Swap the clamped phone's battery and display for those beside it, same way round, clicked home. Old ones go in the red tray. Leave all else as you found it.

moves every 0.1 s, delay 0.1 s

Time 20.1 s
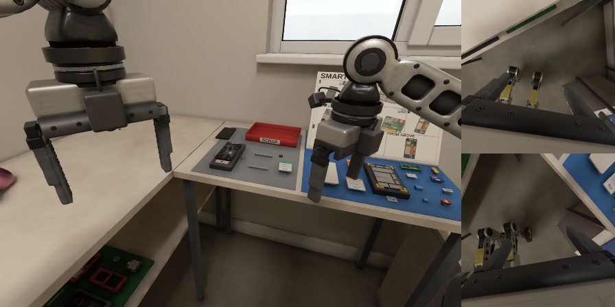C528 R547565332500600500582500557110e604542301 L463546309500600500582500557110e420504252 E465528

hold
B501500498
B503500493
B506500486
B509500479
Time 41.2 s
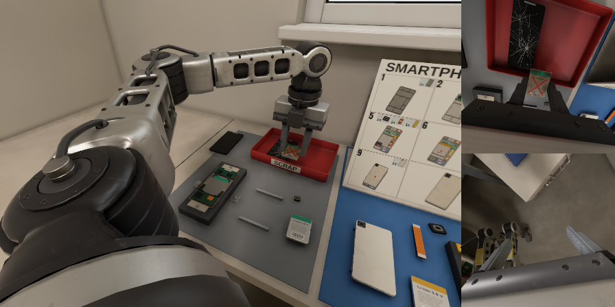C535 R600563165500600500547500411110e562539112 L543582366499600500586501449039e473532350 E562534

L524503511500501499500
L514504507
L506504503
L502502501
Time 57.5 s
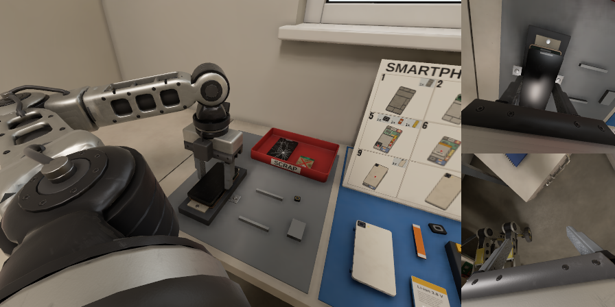C535 R600563165500600500547500411110e562539112 L491588343500600500588500453059e421543327 E562534

L502505504
L501505502
L500504501
L500503500
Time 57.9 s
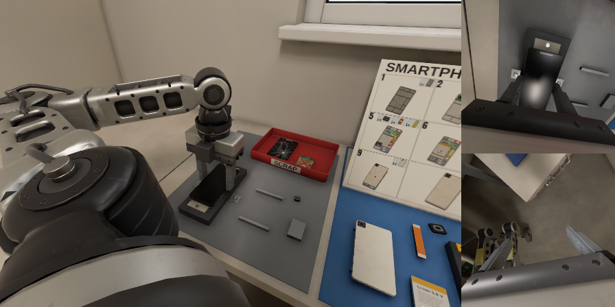C535 R600563165500600500547500411110e562539112 L491590344500600500588500453059e421542327 E562534

L500503500
L500505500
L500507500
L500510500
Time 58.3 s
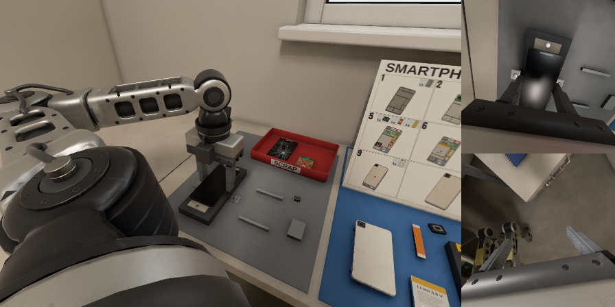C535 R600563165500600500546500411110e562539112 L491591344500600500588500453059e421542327 E562534

L500512500
L500513500
L500514500
hold
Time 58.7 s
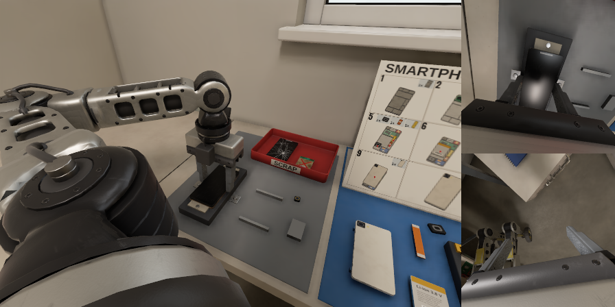C535 R600563165500600500547500411110e562539112 L491591345500600501588500453059e421542327 E562534

L500513500
L500509500
L500506500e501505500
L500502500e500505500
L500501500e502501501
Le501497501
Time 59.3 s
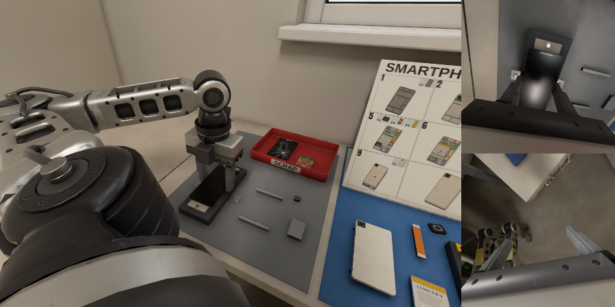C535 R600562165500600500547500411110e562539112 L491590344500600501588500453059e421543327 E562534

hold
hold
hold
L500501500499500500525
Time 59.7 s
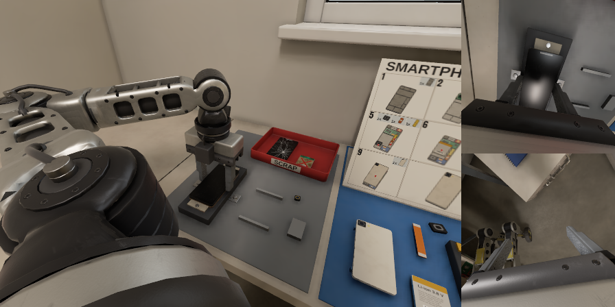C535 R600562165500600500547500411110e562538112 L491590344500600501588500453059e421543327 E562534

hold
hold
hold
L500497500
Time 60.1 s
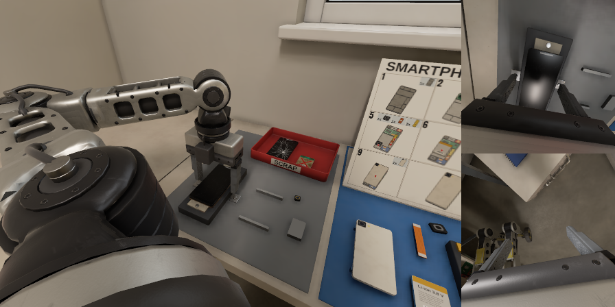C535 R600562165500600500547500411110e562538112 L491590344500600500588500453084e421543327 E562534

L500492500
L500484498
L498474495
L495471492
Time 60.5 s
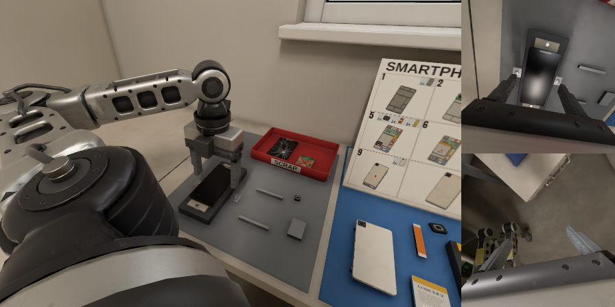C535 R600562165500600500547500411110e562538112 L491583343500600500588500453084e421542327 E562534

L494475489e498495498
L495482489e497491497
L496489492e497492497
L497495496
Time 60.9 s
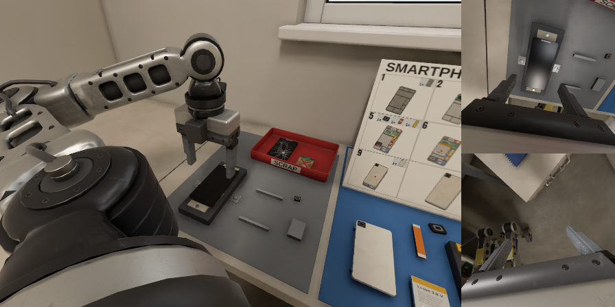C535 R600563165500600500546500411110e562539112 L488575339500600500588500453084e420540326 E562534

hold
hold
hold
hold
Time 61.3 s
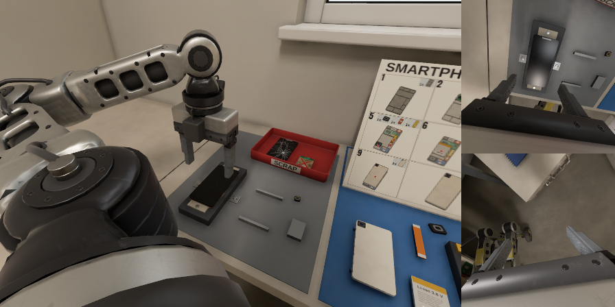C535 R600563165500600500546500411110e562539112 L488575338500600500588500453084e420540326 E562534

hold
hold
hold
hold
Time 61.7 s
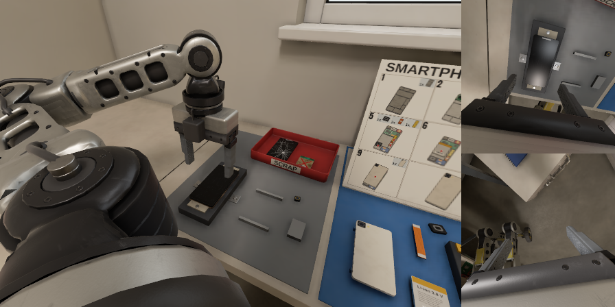C535 R600563165500600500546500411110e562539112 L488575338500600500588500453084e420540326 E562534

hold
hold
hold
hold
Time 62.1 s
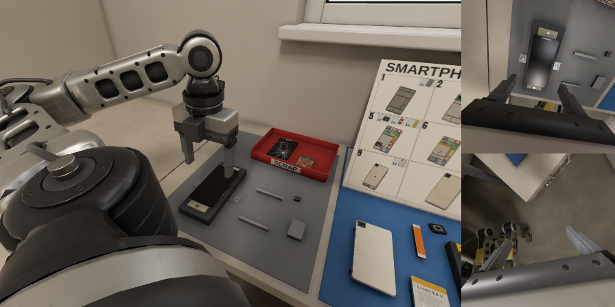C535 R600563165500600500547500411110e562539112 L488575338500600500588500453084e420540326 E562534

done
